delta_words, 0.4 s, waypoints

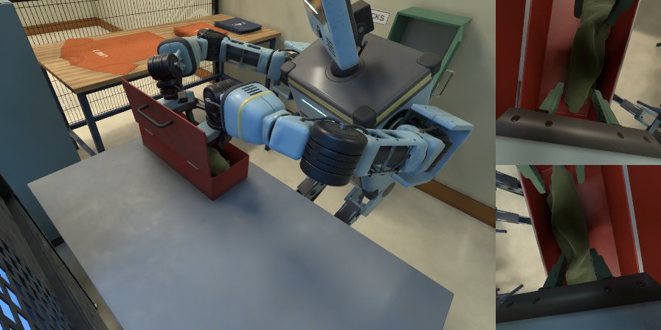R -164 520 745, 26 95 -16, -68 6 -73, 43. L -67 517 654, -12 97 22, 69 -8 72, 54. Base. Camera 610, 4 66 75, 100 -7 0

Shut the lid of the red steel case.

R left 6 up 93 near 18 tipnear 2 tipleft 2 L right 38 up 61 near 25 tipnear 6 tipright 1 close 3 B500500500
